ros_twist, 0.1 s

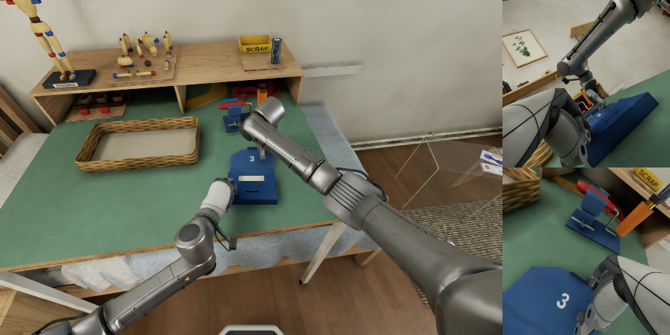R 747 -37 15, -27 0 -96, 96 0 -27, 29, tips 15 19 122, 17 82 123, 7 47 80, -11 43 71. L 554 57 41, 64 -20 -74, -71 22 -67, 0, tips 22 -48 87, 20 -46 132, 6 -47 80, -11 -43 72. Base. Head 0 49. Camera 131 1 642, 66 0 -75, 0 -100 0

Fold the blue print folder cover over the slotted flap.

right_twist: {linear: {x: -0.049, y: 0.003, z: 0.007}, angular: {x: 0.00, y: -0.10, z: 0.00}}
right_gripper: {position: 0.030}
right_thumb: {thumb_x: 0.000, thumb_y: 0.000, thumb_z: 0.000}
right_index: {index_x: 0.000, index_y: 0.000, index_z: 0.000}
right_middle: {middle_x: 0.000, middle_y: 0.000, middle_z: 0.000}
right_ring: {ring_x: 0.000, ring_y: 0.000, ring_z: 0.000}
left_twist: {linear: {x: 0.000, y: 0.000, z: 0.000}, angular: {x: 0.00, y: 0.00, z: 0.00}}
left_gripper: {position: 0.000}
left_thumb: {thumb_x: 0.000, thumb_y: 0.000, thumb_z: 0.000}
left_index: {index_x: 0.000, index_y: 0.012, index_z: -0.005}
left_middle: {middle_x: 0.000, middle_y: 0.000, middle_z: 0.000}
left_ring: {ring_x: 0.000, ring_y: 0.000, ring_z: 0.000}
cmd_vel: {linear: {x: 0.000, y: 0.000}, angular: {z: 0.00}}
head: {pan: 0.00, tilt: 0.00}
